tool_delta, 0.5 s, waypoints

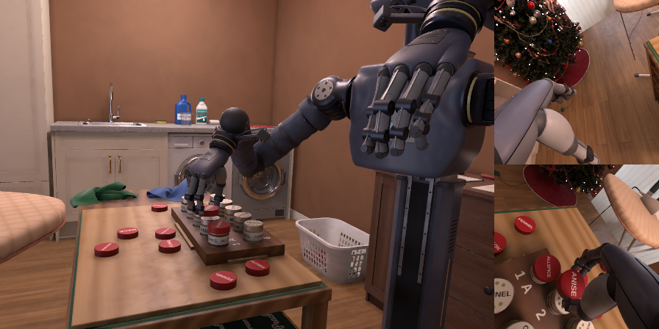R -81 229 795, 0 100 -1, -60 -1 -80, 41, tips 15 18 124, 23 75 125, 5 73 125, -10 42 56, -22 42 51. L 182 33 421, 0 100 0, 76 0 65, 96, tips 15 12 123, 21 -106 124, 4 -106 125, -13 -107 122, -28 -104 102. Base. Camera 334, 1 16 99, 100 -4 0

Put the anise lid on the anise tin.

R492482509501500500485t505543483i498476493m500477491r499501499l500500500 L500500500 B500500500
